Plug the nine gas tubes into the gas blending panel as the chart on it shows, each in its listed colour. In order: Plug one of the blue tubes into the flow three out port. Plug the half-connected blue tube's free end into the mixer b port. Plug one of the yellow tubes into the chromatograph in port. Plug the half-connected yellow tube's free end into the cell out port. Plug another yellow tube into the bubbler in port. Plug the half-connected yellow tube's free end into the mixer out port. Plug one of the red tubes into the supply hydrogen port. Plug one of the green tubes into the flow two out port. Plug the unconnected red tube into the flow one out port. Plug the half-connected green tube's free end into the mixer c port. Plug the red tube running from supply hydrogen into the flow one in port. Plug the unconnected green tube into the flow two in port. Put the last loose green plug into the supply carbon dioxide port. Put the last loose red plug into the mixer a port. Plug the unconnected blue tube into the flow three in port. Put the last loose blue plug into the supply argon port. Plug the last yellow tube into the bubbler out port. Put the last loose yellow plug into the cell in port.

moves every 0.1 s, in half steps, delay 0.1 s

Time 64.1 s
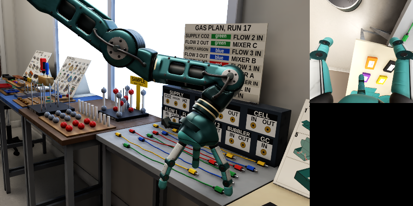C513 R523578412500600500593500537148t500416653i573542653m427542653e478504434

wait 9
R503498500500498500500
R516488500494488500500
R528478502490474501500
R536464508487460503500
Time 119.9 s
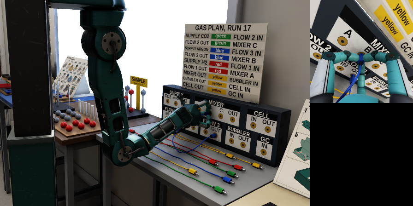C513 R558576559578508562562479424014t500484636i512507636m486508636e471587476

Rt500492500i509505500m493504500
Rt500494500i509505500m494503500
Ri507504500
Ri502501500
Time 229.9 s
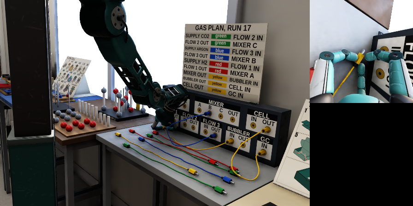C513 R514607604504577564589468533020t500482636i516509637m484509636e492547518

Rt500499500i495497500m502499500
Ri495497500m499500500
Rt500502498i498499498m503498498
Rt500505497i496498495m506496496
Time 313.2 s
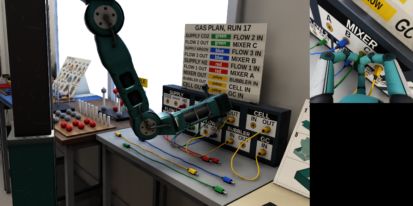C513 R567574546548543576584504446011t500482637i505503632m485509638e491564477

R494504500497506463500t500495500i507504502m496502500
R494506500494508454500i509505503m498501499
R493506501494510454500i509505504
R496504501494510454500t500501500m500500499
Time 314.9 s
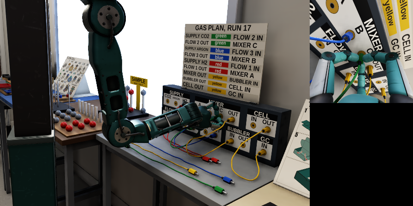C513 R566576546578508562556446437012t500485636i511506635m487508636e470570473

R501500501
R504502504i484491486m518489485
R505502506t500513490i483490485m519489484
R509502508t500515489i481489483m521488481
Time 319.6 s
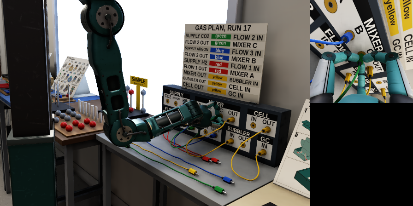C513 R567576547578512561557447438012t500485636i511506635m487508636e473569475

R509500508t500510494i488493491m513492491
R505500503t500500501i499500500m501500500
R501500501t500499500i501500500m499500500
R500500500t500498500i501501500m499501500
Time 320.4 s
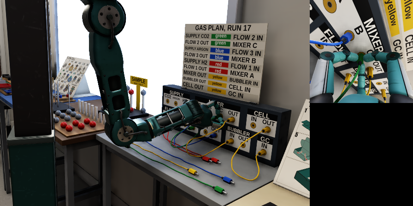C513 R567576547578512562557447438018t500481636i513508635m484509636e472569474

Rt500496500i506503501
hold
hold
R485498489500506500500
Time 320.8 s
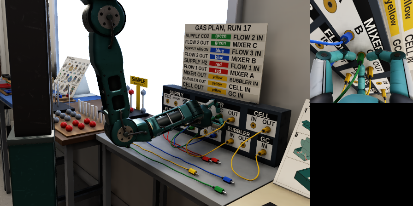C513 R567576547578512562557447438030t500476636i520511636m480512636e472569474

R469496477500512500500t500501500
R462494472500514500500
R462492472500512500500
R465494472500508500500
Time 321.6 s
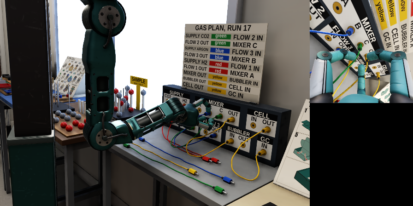C513 R552572536584514552551448431030t500477636i520511636m480512636e453570466

R483478472503528524500t500497500i503502500m498501500
R490484477504534531500t500491500i508505500m493504500
R494488476505536533500t500488505i512507507m488507507
R497490473505538536500t500485513i515509515m485509515
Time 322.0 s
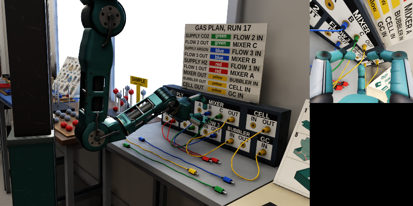C513 R549569529589529535544458421040t500472636i524514636m476514636e453570464

R498492470505540539500t500489514
R498494467506542540500t500493509
R499496469507544542500
R501496467506544543500
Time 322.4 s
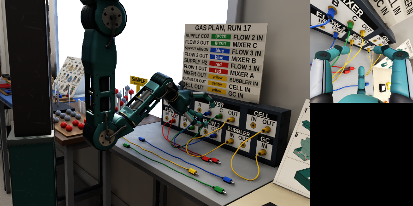C513 R548568522584553510528473408069t500458651i538522651m462522651e462570470

R501496467505544541500
R502500466505544541500t500499500
R502502466506544543500t500499500
R505504466506544543500
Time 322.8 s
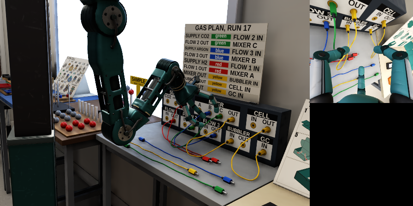C513 R547568514563577488504482402070t500458651i538522651m462522651e476568479

R506508468505544541500
R509516471505544541500
R513522475505544541500
R514528482505544541500
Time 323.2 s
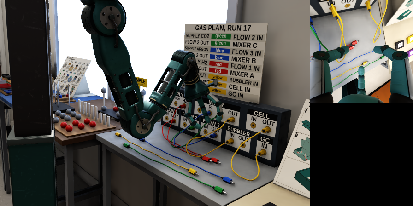C513 R548571507530592476476483404070t500457651i538522651m462522651e489564484

R513532488506542540500
R515540492506540537500
R512546495505536533500
R507548496502522520500
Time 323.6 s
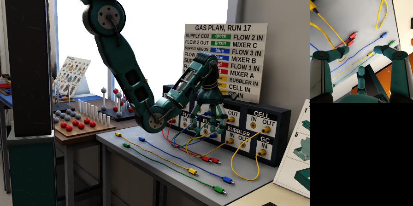C513 R550579504493597476454476415070t500457651i538522651m462522651e498560484

R503544497
R499528499
hold
hold
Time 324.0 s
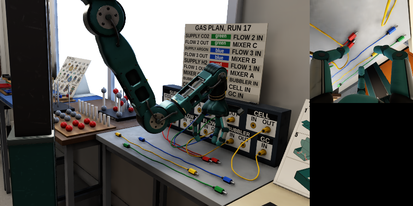C513 R550587504486596477450474418070t500457651i538522651m462522651e497561482

hold
R500516503
R501534504
R500546506
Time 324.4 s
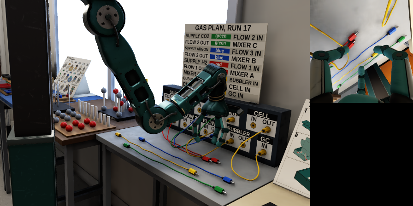C513 R550589504487596477450474418070t500457651i538522651m462522651e495562482

R499552508
R495554512
R489546518
R477528528
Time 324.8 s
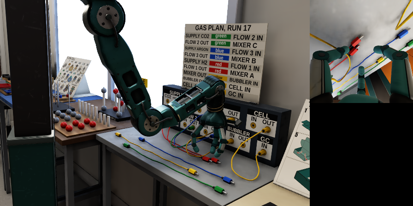C513 R550600506486596477450473418070t500457651i538522651m462522651e491564482

R467510538
R464502540
R465500539
R471500531
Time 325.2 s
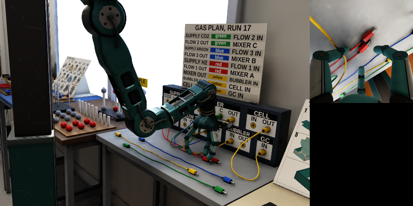C513 R543603514487596477450474418070t500457651i538522651m462522651e486565484

R482500519
R501500499
R518500478
R526500466
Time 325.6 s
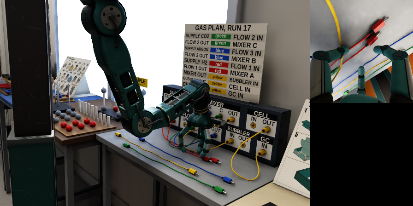C513 R541603516487596477450474418070t500457651i538522651m462522651e486565484

R529498464
R525496462
R517494461
R495498461500500500500
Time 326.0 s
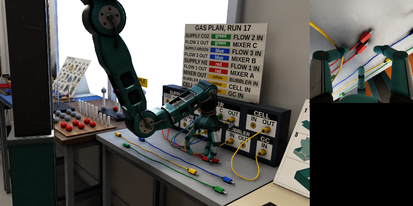C513 R546602508487597478450474418070t500457651i538522651m462522651e488565481

R476502467
R472504474
R477504480
R487504488
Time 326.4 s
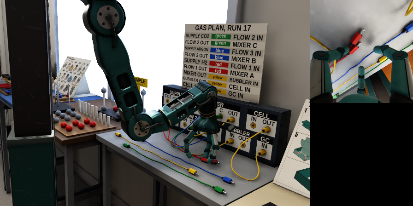C513 R542602502487597478450474417070t500457651i538522651m462522651e483567478

hold
hold
hold
hold
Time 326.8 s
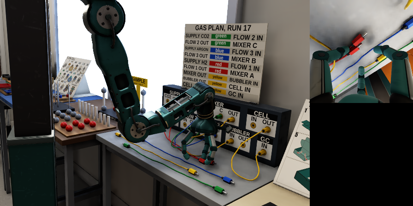C513 R541603501487597478450474417070t500457651i538522651m462522651e482567477

hold
R507486499
R512474495
R511474479
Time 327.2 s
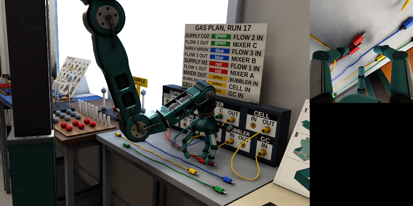C513 R542600500487597478450474417070t500457651i538522651m462522651e484566478

R508484466
R502494460
R499504463
R500510476
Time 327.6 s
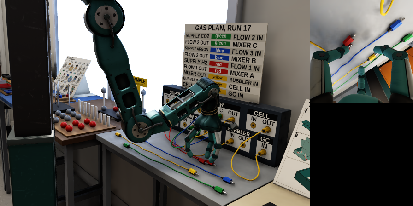C513 R543598493487597478450474417070t500457651i538522651m462522651e484567475

R501512492
R503512500
R505510503
R508508506
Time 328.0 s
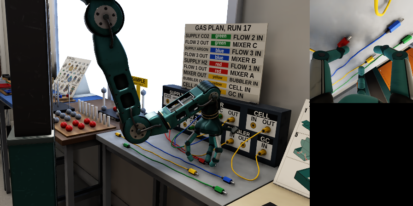C513 R544601492487597478450474417070t500457651i538522651m462522651e484567475

R508506506
R511508509
R513508512
R516504515
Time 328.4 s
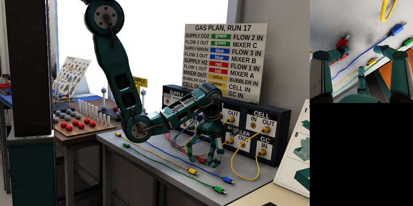C513 R546602494487597478450474418070t500457651i538522651m462522651e486566476

R516502515
R516500515
R516500515
R515500516
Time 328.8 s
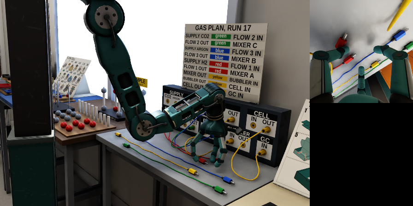C513 R550603497487596477450474418070t500457651i538522651m462522651e489565477

R513500515
R509500510
R504498504
R497488497
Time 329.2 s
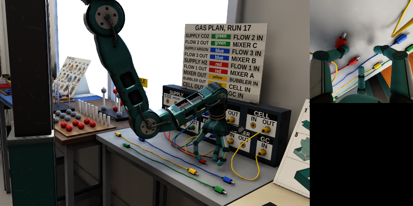C513 R552603499487597477450474418070t500457651i538522651m462522651e491564479

R491476492
R482466486
R480462483
R487474488
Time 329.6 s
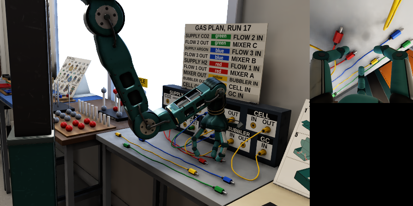C513 R548596497487597478450474417070t500457651i538522651m462522651e490564478

hold
hold
hold
R490496506498496494500t500502496i497498496m503498496
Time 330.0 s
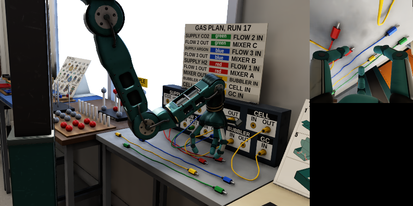C513 R548595496487597478450474417070t500457651i538522651m462522651e490564478

R479490513492492488500t500507491i492496489m507496489
R478490514490488482500t500511486i490494486m510494486
R479494513488486481500t500512489i491495489m509495489
R482498513487486479500t500508494i491495495m509495495
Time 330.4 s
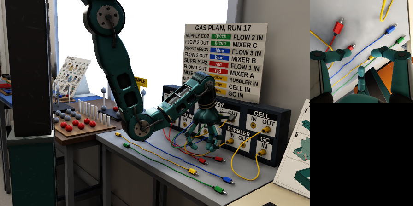C513 R544593499500596471454474415047t500468638i527516638m473516638e483567479

R484500512487486479500i493496499m507496499
R485500513487488479500t500502500
R484500515487486479500t500502500
R484502515488486481500t500496502i498499499m501499499
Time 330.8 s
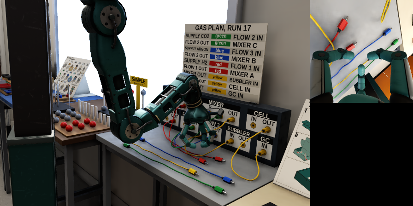C513 R541593501518591462458472413034t500473637i521512637m479512637e475569478

R485504513488486481500t500503498i493496496m507496496
R486506515487486479500t500503500i500500499m501500500
R485506516487486479500t500505498i498499499m502499499
R485508519490488482500t500503500i503502502m497502502
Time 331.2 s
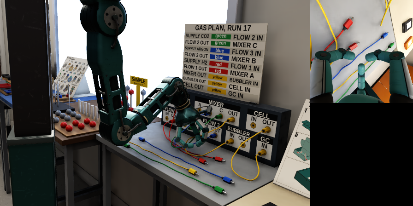C513 R538594505536583457463470412028t500475636i518510635m482510635e467570475

R486510520494492487500
R492506512496496493500
R497502503
hold
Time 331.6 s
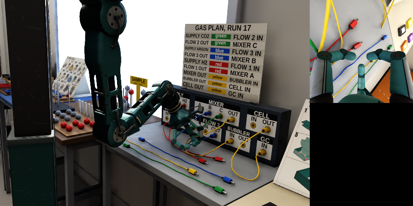C513 R537595507543578455464469412029t500477636i520511636m480511636e464570473

R500500500
R503502500
R513510499500508500500
R523520499500516500500
R531530496500528500500
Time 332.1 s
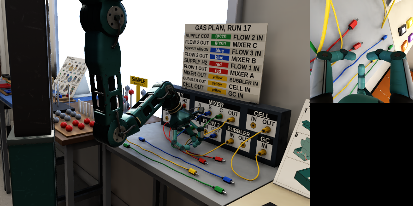C513 R538596507541579454461469413030t500477636i520511636m480512636e466570475

R533536495500534500500
R527536492500524500500
R518532490501510499500
R509526489
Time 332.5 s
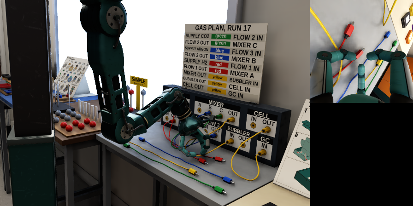C513 R544604505531579446445469422030t500477636i520511636m480512636e470569478

R503518492500500500500
R502510496
Rt500503500i498499500m502499500
Rt500505500i496497500m504498500
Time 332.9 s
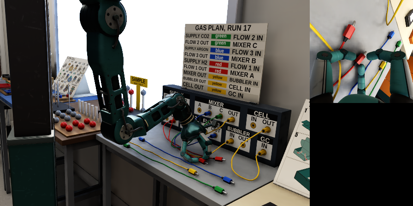C513 R545607504531579447445469422029t500477636i520511636m480512636e470569478

hold
Rt500504500i496497500m504497500
R499502499t500503500i496497500m504498500
Rt500503500i496497500m504498500
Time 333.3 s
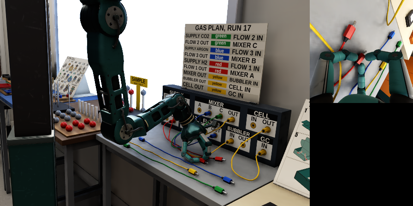C513 R545607504531579447445469422019t500482636i515509637m484509636e470569478

Rt500499500i496497500m501500500
Ri496497500
Rt500502499i497498498m504498498
Rt500504498i497498497m505497497
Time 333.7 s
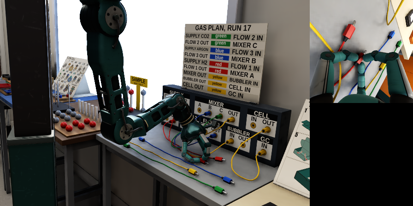C513 R545607504531579447445469423015t500482636i511506637m485508637e470569478

R500500500
R500492500t500505498i497498498m506497497
R500484500i498499499
R501476501t500504498i499500500m505497497
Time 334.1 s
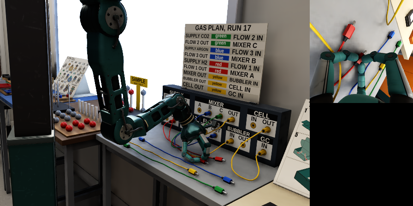C513 R545606504531579447445469422012t500483637i508505634m486508637e470569478

R500474500t500505497i499499499m506496496
R500482500t500506497i498499499m507496495
Rm508496495
hold
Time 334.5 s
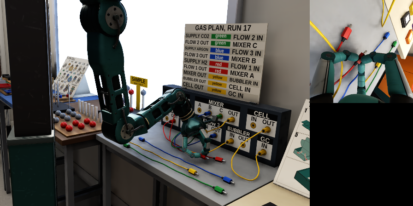C513 R545602504531579447445469422010t500483637i507504633m486508637e470569478

hold
hold
hold
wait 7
R480486496
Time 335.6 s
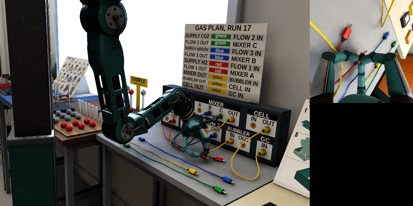C513 R545602504531579447445469423009t500484637i506504633m486508637e471569478

R458472492500496500500
R435470490501492499500
R421476490501490499500t500506496m509495494
R415482492501488499500t500507495i498499499m509494493
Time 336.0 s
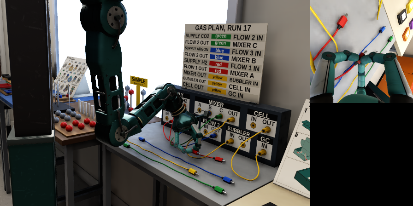C513 R533596502535579449449470419009t500484637i506504633m486508637e463570472

R415484495499486499500i497499499m510494493
R415488500499482499500
R416492505501476499500
R416492510501472499500m511494492
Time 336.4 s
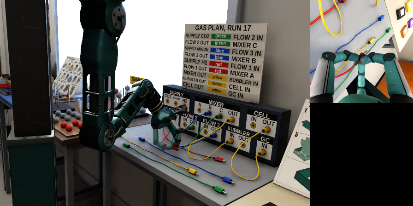C513 R514594503543578455461472413009t500484637i505503632m486508637e455570459

R414494515500470497500
R414496520502466496500
R419496523503462497500
R429496525503464497500
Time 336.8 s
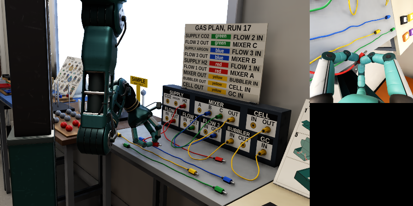C513 R496592507556577469484474405009t500484637i505503632m486508637e459568447

R442496522501472499500t500508494i499500500
R465498515500484500500
R488500505500494500500
R499502501t500507495i501501502m509494493
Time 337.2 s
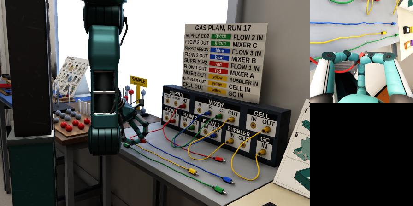C513 R489591511561576478497475403009t500484637i505503632m486508637e464567446

Rt500506496i502502503m508494494
Rm508494494
Rm508494494
R499500501t500506495i501501501m508494493
R481496514501486499500
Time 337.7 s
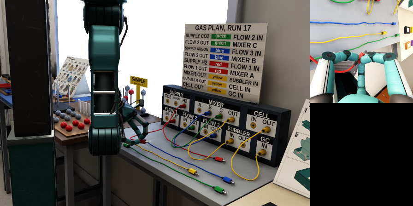C513 R489592511560577478497475403010t500484637i507504634m486508638e464567446

R461490532502470496500
R443486548503454492500
R433486560505444490500i499500500m508494494
R431484569503444492500t500507495i498499499m509494493
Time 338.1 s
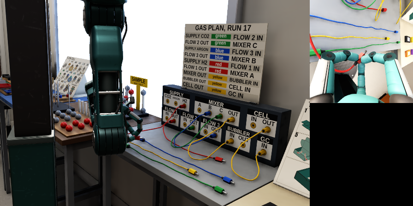C513 R479589519567574496521476405011t500484637i507504634m486508637e469568449

R433484572502448493500t500508494i497499498m510493492
R439484578503450495500i497499498m510493492
R444486582503450495500m510493492
R454488586503454495500i498499500m510493492
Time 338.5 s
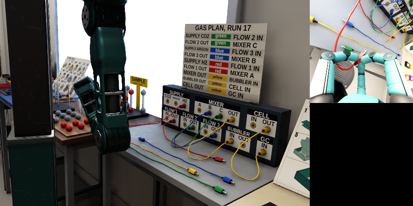C513 R465586536567570524554476420010t500484637i506503633m486508637e466570458

R462490590503456495500m510493492
R472492595503456497500
R484494597503458497500
R504498598501464499500
